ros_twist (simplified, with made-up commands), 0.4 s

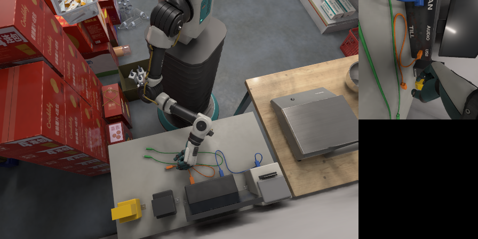R 297 -543 913, -51 -60 -62, 77 -64 -1, 13, tips 15 27 125, 15 67 125, 7 43 74, -10 40 66, -21 39 59. Base. Camera 412 -649 1844, -23 29 -93, 82 58 -3

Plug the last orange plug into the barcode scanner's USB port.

twist: {linear: {x: -0.007, y: -0.008, z: -0.028}, angular: {x: 0.00, y: 0.00, z: 0.00}}
gripper: {position: 0.013}
thumb: {thumb_x: 0.000, thumb_y: 0.000, thumb_z: 0.000}
index: {index_x: 0.000, index_y: 0.000, index_z: 0.000}
middle: {middle_x: 0.000, middle_y: 0.000, middle_z: 0.000}
ring: {ring_x: 0.000, ring_y: 0.000, ring_z: 0.000}
little: {little_x: 0.000, little_y: 0.000, little_z: 0.000}
cmd_vel: {linear: {x: 0.000, y: 0.000}, angular: {z: 0.000}}
